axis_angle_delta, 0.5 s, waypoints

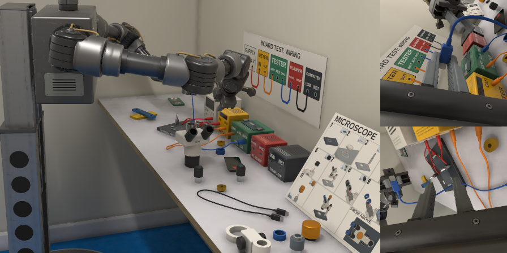R 580 90 172, -12 75 -65, 11 -65 -76, 29. L 546 250 207, 43 -90 8, -13 -14 -98, 15. Base. Camera 212 -1823 716, 13 94 -31, 99 -13 3

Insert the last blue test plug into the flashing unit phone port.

right position: -3.9 10.3 4.5; rotation: 0.89 0.45 0.09 36.1
left position: 0.0 0.0 0.0; rotation: -0.86 0.50 -0.08 0.1; gripper: 0.0
base: 0.0 0.0 0.0
